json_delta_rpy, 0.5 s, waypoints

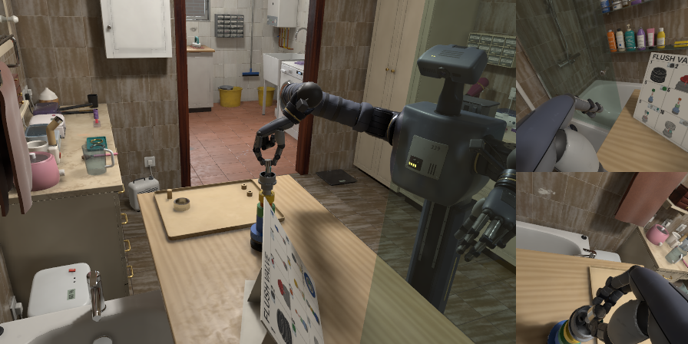R 592 -215 286, 13 15 -98, 73 -68 -1, 15, tips 15 31 124, 24 63 125, 6 60 126, -11 42 56, -22 42 51. L 529 341 291, 41 -26 -88, -83 -51 -23, 96, tips 15 13 123, 24 -105 124, 6 -106 125, -10 -40 66, -21 -39 59. Base. Camera 1275 635 727, -55 -73 -40, -81 59 4

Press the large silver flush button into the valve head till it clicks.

{"right": {"position": {"x": -1.0, "y": -1.7, "z": -10.2}, "rotation": {"roll": -0.3, "pitch": 0.3, "yaw": 0.0}, "grip": 0.00, "thumb": {"thumb_x": 1.1, "thumb_y": 10.0, "thumb_z": -2.6}, "index": {"index_x": -1.0, "index_y": -5.5, "index_z": -1.8}, "middle": {"middle_x": 0.0, "middle_y": -3.4, "middle_z": -1.2}, "ring": {"ring_x": -0.2, "ring_y": 0.3, "ring_z": -0.3}, "little": {"little_x": 0.7, "little_y": -0.8, "little_z": 0.8}}, "left": {"position": {"x": 0.0, "y": 0.2, "z": -0.1}, "thumb": {"thumb_x": -0.1, "thumb_y": 0.2, "thumb_z": 0.4}, "index": {"index_x": -0.1, "index_y": 0.0, "index_z": 0.5}, "ring": {"ring_x": -0.1, "ring_y": -0.2, "ring_z": -0.7}, "little": {"little_x": 0.3, "little_y": 0.0, "little_z": 0.1}}, "base": {"forward": 0.0, "left": -0.1, "turn_left": 0.0}}
